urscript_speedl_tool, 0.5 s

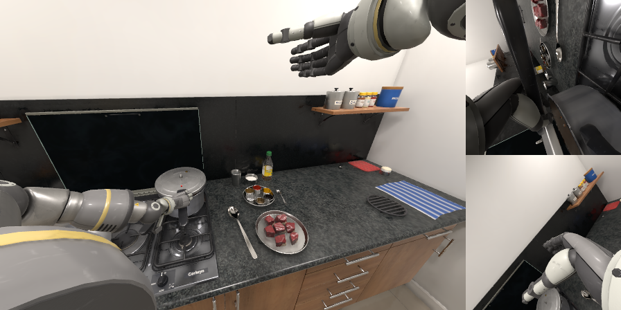R 90 -57 310, -79 7 61, 62 7 78, 81, tips 13 -10 103, 18 89 104, 3 90 105, -11 90 102, -24 88 86. L -230 482 562, -28 48 83, -95 -2 -31, 15, tips 13 -25 103, 17 -48 105, 4 -57 104, -10 -66 101, -24 -53 92. Camera 664, 0 41 91, 100 0 0

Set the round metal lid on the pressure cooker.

speedl(in_tool([0.000, 0.000, 0.000, 0.00, 0.00, 0.00]), a=5) # right
rq_move(0) # right
set_thumb([0.000, 0.000, 0.000]) # right
set_index([0.000, 0.000, 0.000]) # right
set_middle([0.000, 0.000, 0.000]) # right
set_ring([0.000, 0.000, 0.000]) # right
set_little([0.000, 0.000, 0.000]) # right
speedl(in_tool([0.028, -0.002, 0.012, 0.01, 0.00, -0.04]), a=5) # left
rq_move(255) # left
set_thumb([0.000, 0.000, 0.000]) # left
set_index([0.000, 0.000, 0.000]) # left
set_middle([0.000, 0.000, 0.000]) # left
set_ring([0.000, 0.000, 0.000]) # left
set_little([0.000, 0.000, 0.000]) # left
